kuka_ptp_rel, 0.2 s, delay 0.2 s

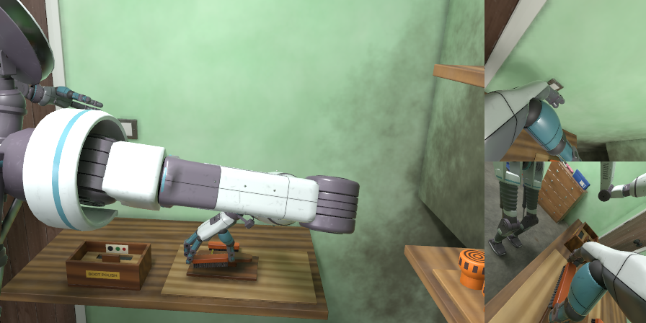R joints 72 78 -77 114 107 -54 -85, 510 -343 113, 20 -2 -98, -23 97 -6, 116, tips 24 1 154, 30 138 150, 6 137 151. L joints 59 39 -10 117 71 -72 97, 708 157 558, 15 -97 -20, -92 -21 34, 119, tips 21 14 152, 30 -130 154, 6 -130 154. Torso joints 517. Camera -679 -621 811, 94 15 -29, 17 -98 3

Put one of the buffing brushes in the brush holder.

R: PTP_REL {A1 0.51, A2 -3.28, A3 0.66, A4 2.51, A5 -4.75, A6 0.51, A7 7.94}
R: GRIP(101.9)
